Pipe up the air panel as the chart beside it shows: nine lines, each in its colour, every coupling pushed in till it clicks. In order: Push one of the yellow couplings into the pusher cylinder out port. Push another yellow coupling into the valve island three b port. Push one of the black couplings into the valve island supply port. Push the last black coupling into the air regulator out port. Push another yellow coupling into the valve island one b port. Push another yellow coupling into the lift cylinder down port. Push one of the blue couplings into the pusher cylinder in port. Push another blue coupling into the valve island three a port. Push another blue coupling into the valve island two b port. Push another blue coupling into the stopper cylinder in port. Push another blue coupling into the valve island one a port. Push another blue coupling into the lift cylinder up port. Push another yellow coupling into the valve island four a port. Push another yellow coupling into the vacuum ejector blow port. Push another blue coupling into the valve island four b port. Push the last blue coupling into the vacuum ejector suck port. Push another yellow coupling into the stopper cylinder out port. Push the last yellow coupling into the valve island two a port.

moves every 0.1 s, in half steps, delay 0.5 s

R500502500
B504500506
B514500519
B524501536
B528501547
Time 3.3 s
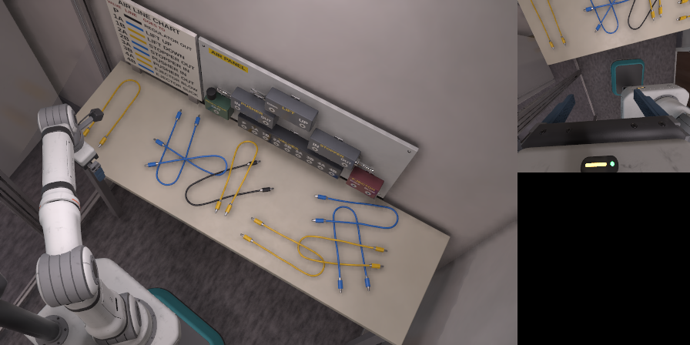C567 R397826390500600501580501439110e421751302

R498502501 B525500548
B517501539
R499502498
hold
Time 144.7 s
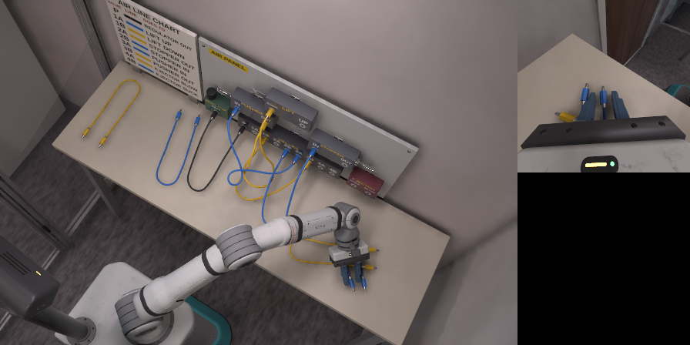C567 R586914335519571432404500473028e499834340

hold
R500502500500500500472
hold
hold
hold
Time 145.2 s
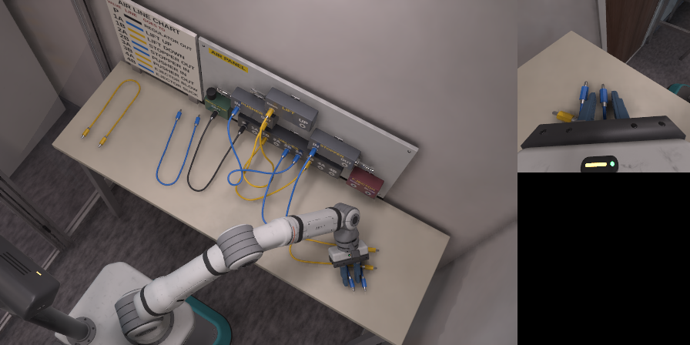C567 R586915335519571432404500473028e499834340

hold
hold
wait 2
R500482500
R500458500500498500500
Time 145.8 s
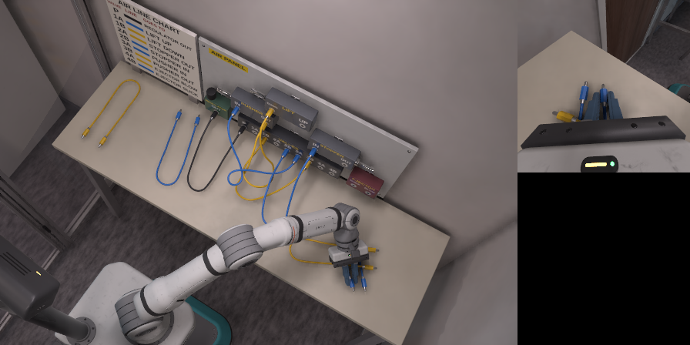C567 R586915335519571432404500473013e499834340

R503428498497494499500
R507406495494488499500
R513390494492480496500
R517382493488472494500
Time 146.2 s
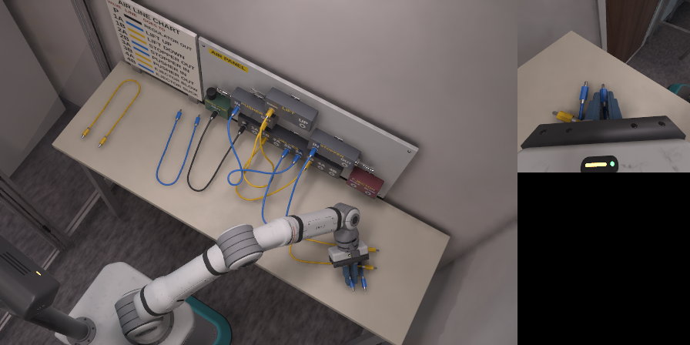C567 R586915335519571432404500473013e499834340

R520380491487466495500
R520380491487464495500
R522380490487464492500
R522380490488464489500
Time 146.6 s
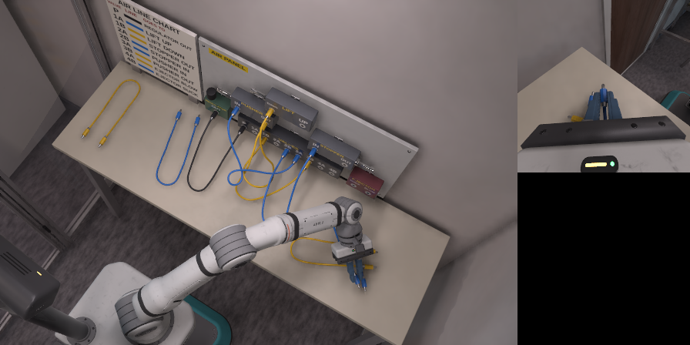C567 R587898335524569432406500466012e495829338

R522380490489464488500
R520380491490464490500
R521380492490464490500
R521380492491464487500
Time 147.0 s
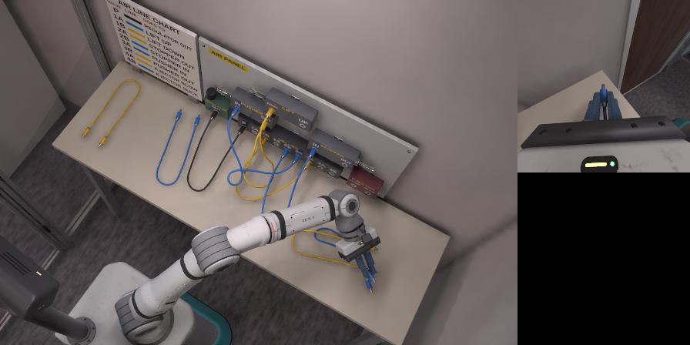C567 R592871333544561434417500444012e485819334

R522380490493464486500
R520378491494464487500
R518380495494464487500
R512380499494462485500
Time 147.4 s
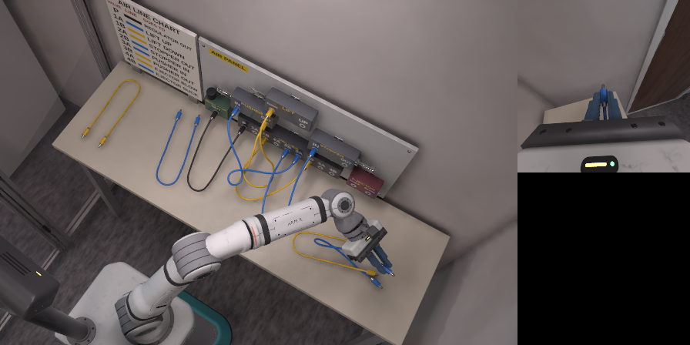C567 R596845331565552445435500424012e474811327

R498380508496456483500
R483382517497452482500
R466388531499450484500
R452398543500448486500
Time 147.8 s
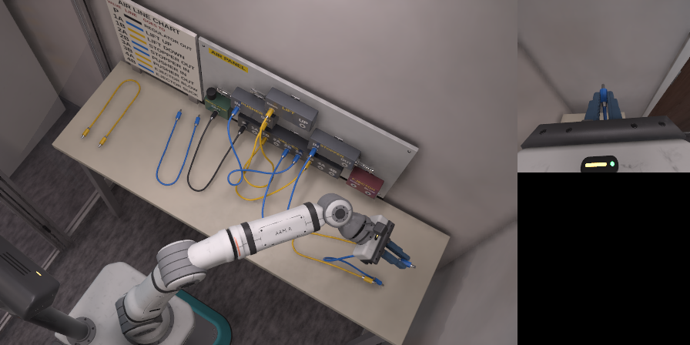C567 R601818329582542462458500409012e467806321

R439412552501448484500
R428422557503448486500
R421428562504448488500
R421432565505448489500
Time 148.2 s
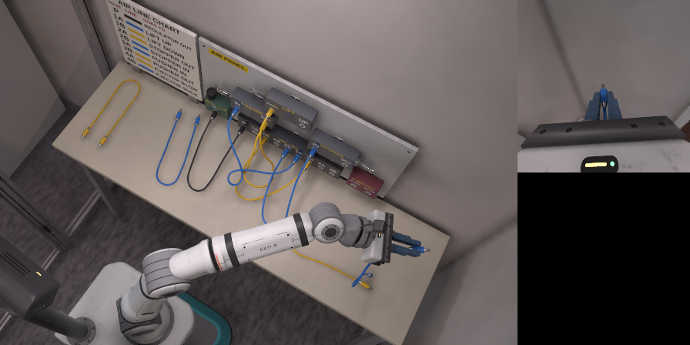C567 R599792332595530490489500401012e459803316

R415440566504450492500
R409448568505454494500
R403460570503458498500
R399472568500462500500
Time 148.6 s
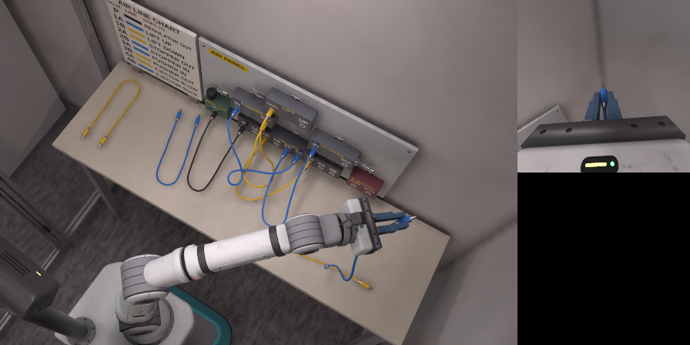C567 R585772343594520526527500404012e448799311

R396484567498466501500
R392492565498470504500
R390502566495474506500
R389506565493476507500
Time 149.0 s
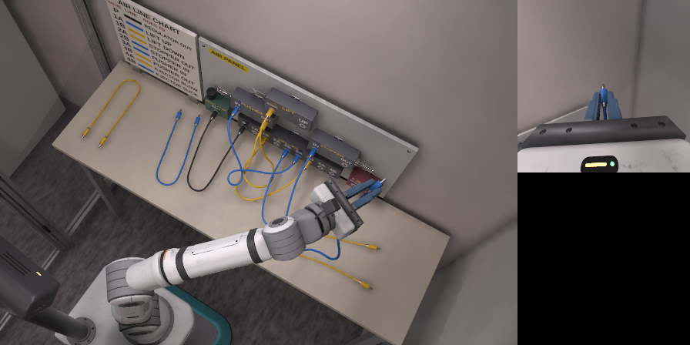C567 R566759357581512557558500418012e440798309

R389508565493478507500
R390508562495478506500
R390510562493478505500
R391508564492478506500
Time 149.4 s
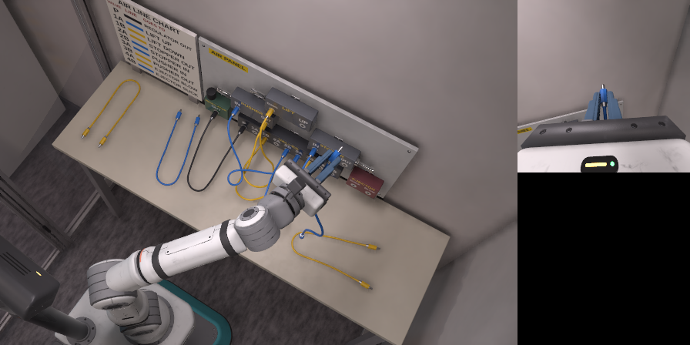C567 R544754370566513574574500433012e431798308

R390510566492478506500
R393512567493480505500
R402514566495484503500
R414516562497488502500
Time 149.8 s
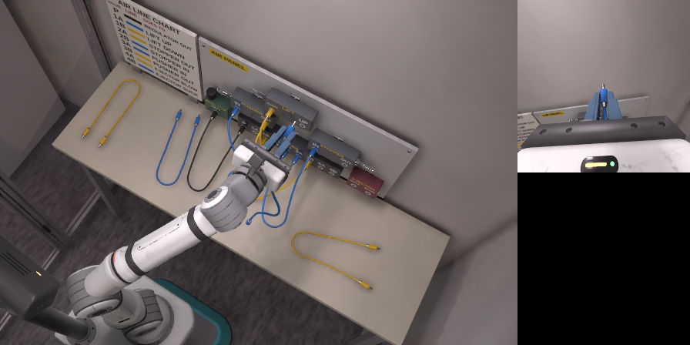C567 R520755384553518583584500446012e421798304

R433516551497492502500
R453512537
R478508520
hold
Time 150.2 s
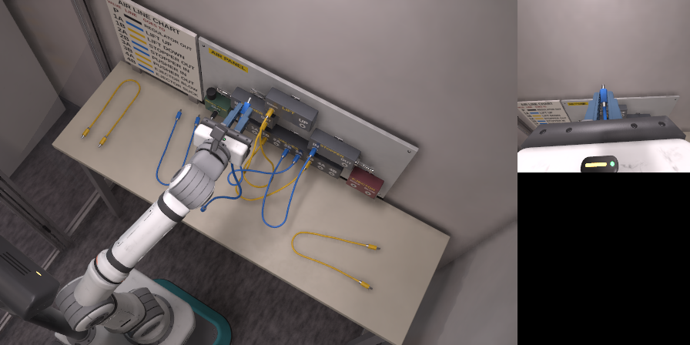C567 R497756398541523588591500458012e417799298

R500504500500498500500
hold
hold
hold
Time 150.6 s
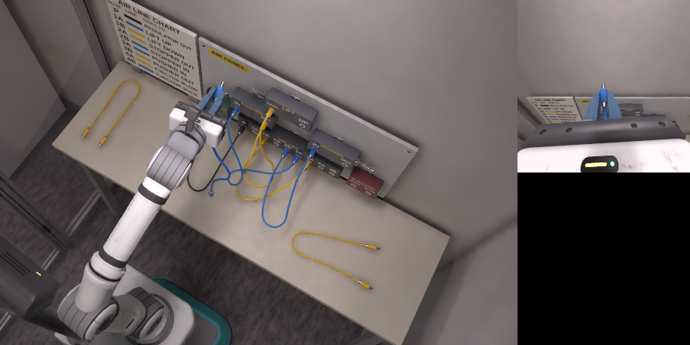C567 R484758407537525590593500462012e419799294

hold
R497502502
R483506514
R467510530
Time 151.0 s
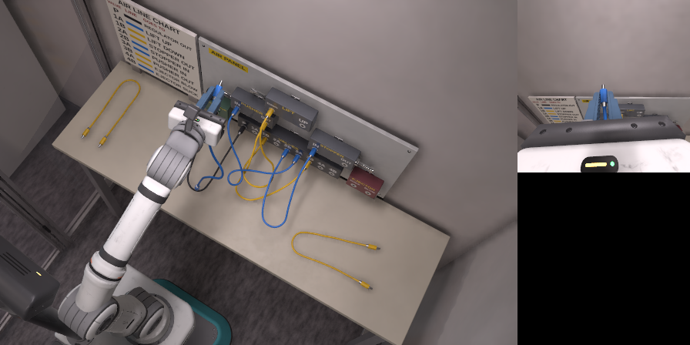C567 R484759407536525590593500463012e419799294

R446518552500498500500
R430524571
R419530583502500499500
R416534590502502499500
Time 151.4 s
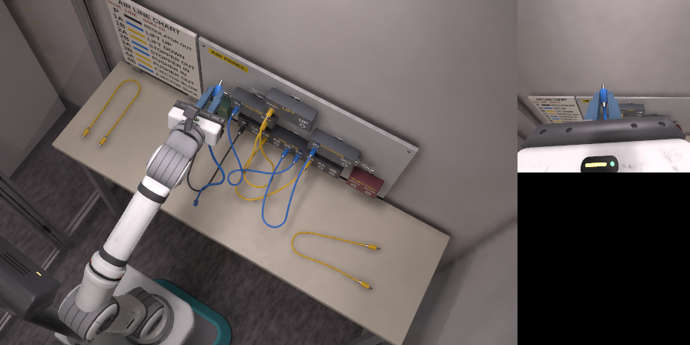C567 R483759408536525590593500463012e419799294

R416538593503502498500
R418538596504504499500
R418538593504504499500
R418538593503504498500
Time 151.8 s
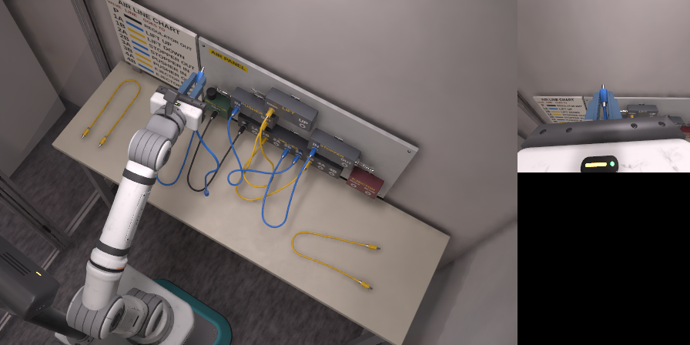C567 R471763420536525590593500463012e423799294

R422536591503504498500
R426536586504504499500
R440536571503504501500
R454536554500504500500
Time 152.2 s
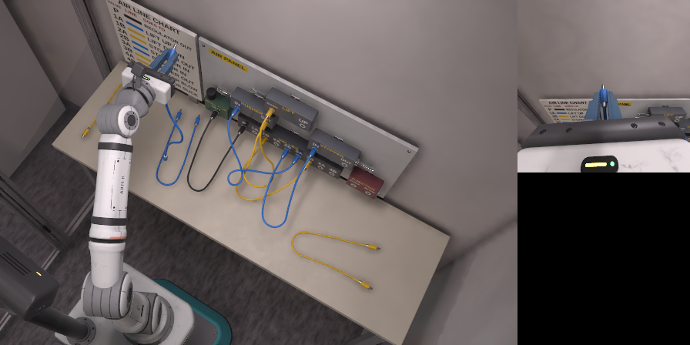C567 R453770440539523589592500460012e429798303

R471532535
R483530524500502500500
R490530514498502501500
R494530509
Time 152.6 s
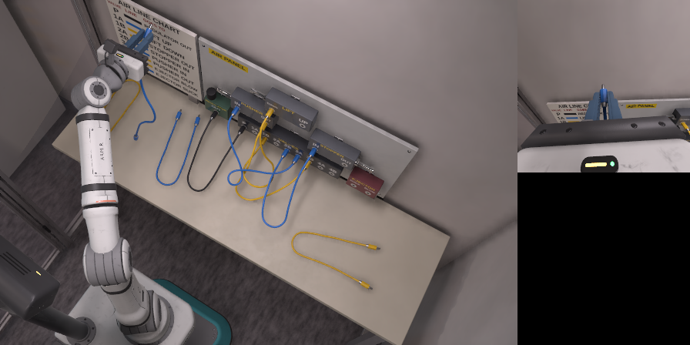C567 R437778459542521588590500457012e427798320

R498528504497502502500
R501528502496502501500
R504530499496502501500
R508532494495502503500
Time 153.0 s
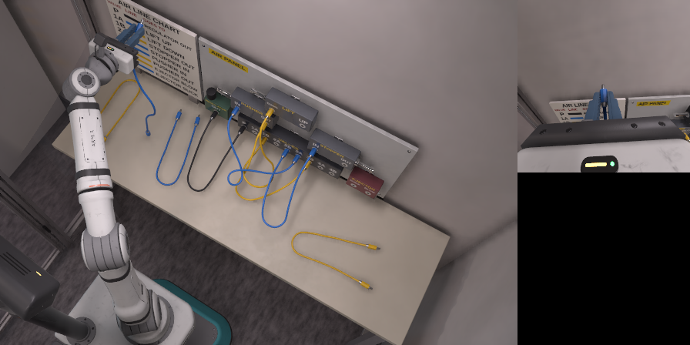C567 R431784467544521587589500455012e424800329

R519544482493504505500
R531558471491504504500
R547570455487504506500
R562580442484504509500
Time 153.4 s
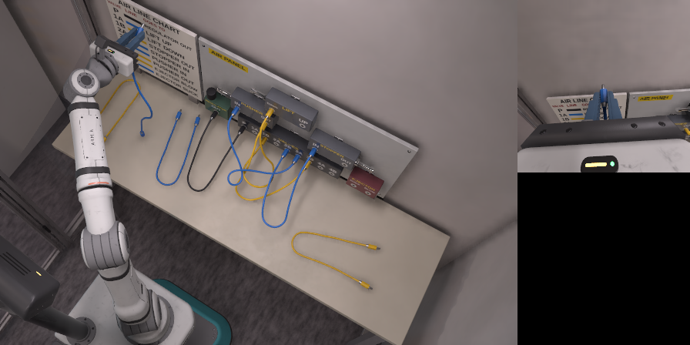C567 R431790468545524586589500454012e424800330

R568584433484504509500
R570586432484506509500
R570588432482506510500
R571588434484506511500
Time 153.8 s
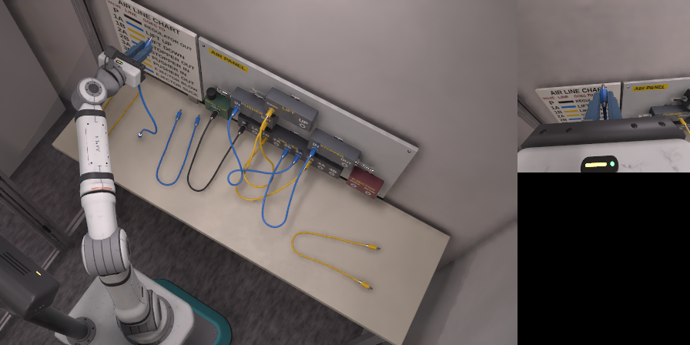C567 R436800463546529584588500452012e425799326

R573586437485506510500
R574586439486506507500
R578588444486506507500
R579588445488508508500
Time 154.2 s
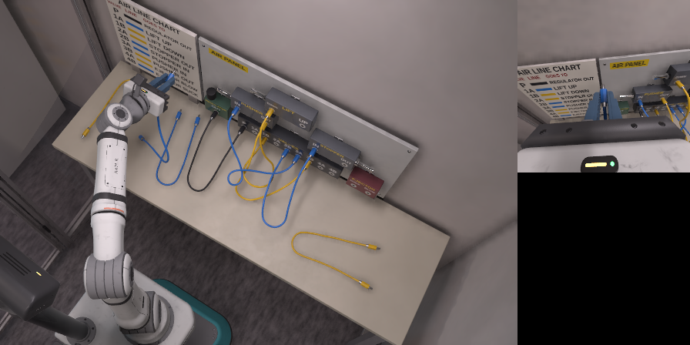C567 R450818449546541578586500449012e429798313

R581588451488508508500
R581590459488506508500
R581596473490504507500
R578600490491502504500
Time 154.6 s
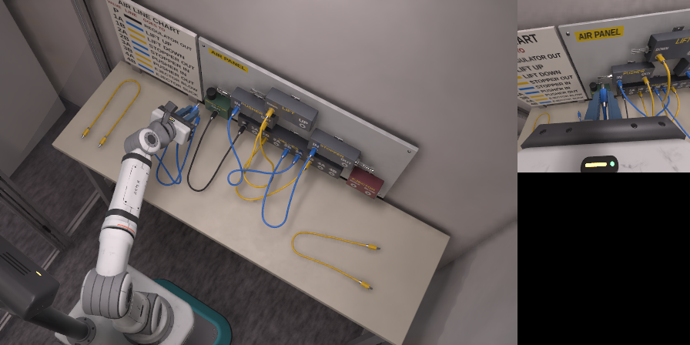C567 R466837436546552572584500446012e429798303

R569602515494498502500
R561602538497492502500
R549596553498488501500
R539584560500488500500
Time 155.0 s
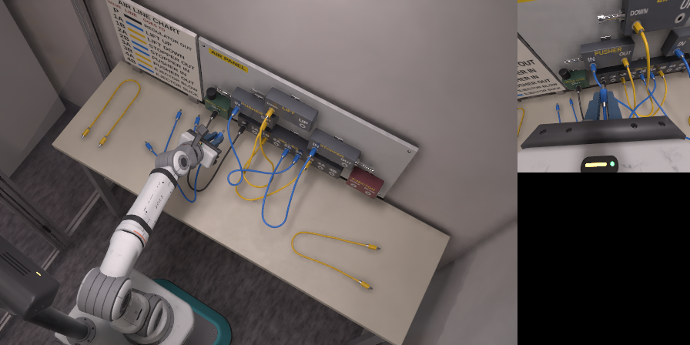C567 R484856426546561565582501442012e427798303

R525564553500490500500
R515544539500492500500
R506520520
R502508506
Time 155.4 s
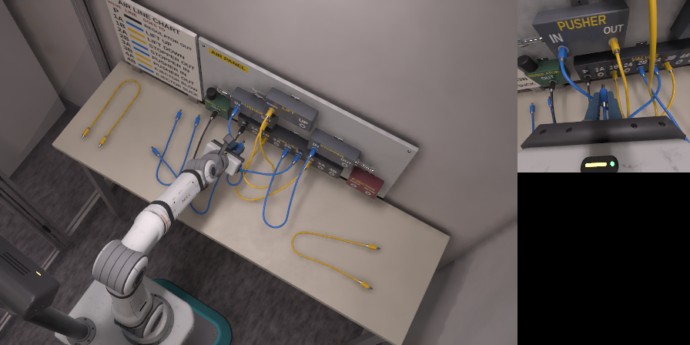C567 R498878431542564564583500445012e434798317

hold
hold
hold
hold
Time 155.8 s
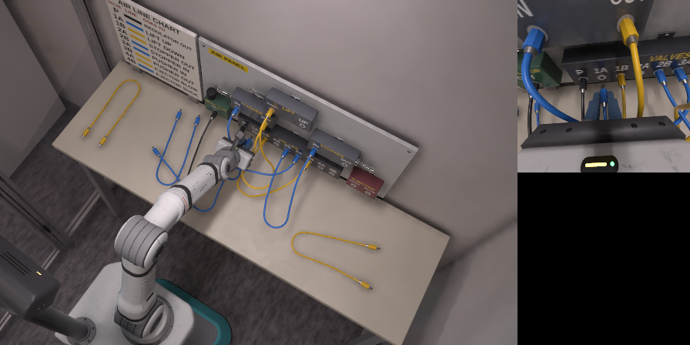C567 R504890441538564566587500450012e443802333

hold
hold
R500500500
Re497504495
hold
